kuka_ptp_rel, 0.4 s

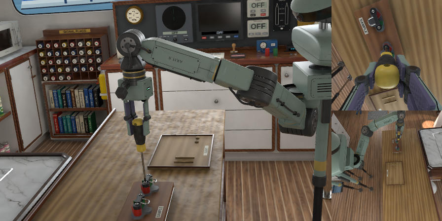R joints -61 122 83 62 64 110 -72, 736 238 243, 0 1 -100, 90 -44 -1, 31. Torso joints 619. Base. Camera 584 1419 685, 6 -95 -31, -100 -4 -7

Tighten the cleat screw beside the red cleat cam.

PTP_REL {A1 0.09, A2 -2.98, A3 -5.06, A4 0.96, A5 4.63, A6 2.62, A7 47.83}
GRIP(0.0)
